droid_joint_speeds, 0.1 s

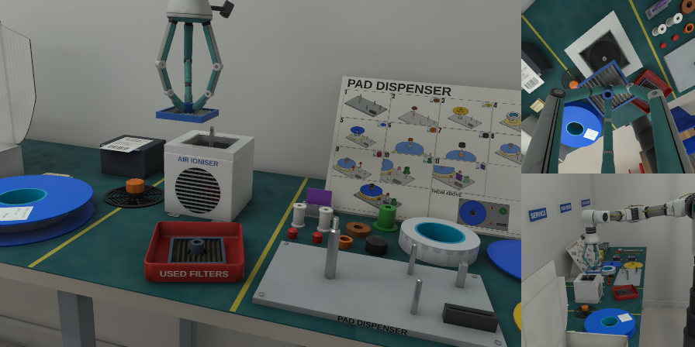R joints 81 27 -81 98 82 -96 -136, 594 -56 217, -1 0 -100, -90 -43 1, 16, tips 0 -14 199, 12 8 199, -12 7 199. Torso joints 425. Base. Camera -164 -382 362, 92 22 -32, 25 -97 6

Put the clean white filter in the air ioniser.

[-0.06, -0.08, -0.03, -0.39, -0.09, 0.11, -0.32, 0.99, 0.000, 0.000, 0.000, 0.000, 0.000, 0.000, 0.000, 0.000, 0.000, 0.000, 0.000, 0.000, 0.00]
